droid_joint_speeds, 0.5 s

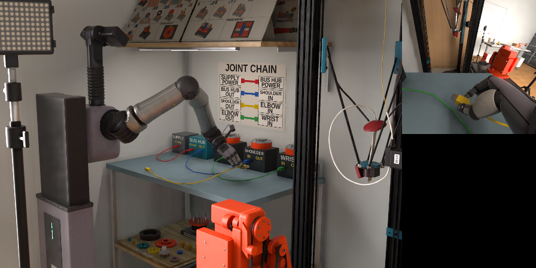R joints 140 40 11 110 76 79 11, 471 -395 929, 49 -36 -79, -58 -82 1, 5, tips 13 27 104, 13 50 105, 6 38 53, -8 36 48. Torso joints 733. Base. Camera -1001 -1725 1401, 67 72 -17, 73 -68 0

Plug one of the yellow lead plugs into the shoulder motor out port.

[-0.31, -0.17, 0.18, -0.33, -0.34, -0.52, -0.40, 1.00, 0.001, 0.006, -0.002, 0.001, -0.003, 0.000, 0.000, 0.000, 0.000, 0.000, 0.000, 0.000, 0.000, 0.000, 0.000, 0.000]
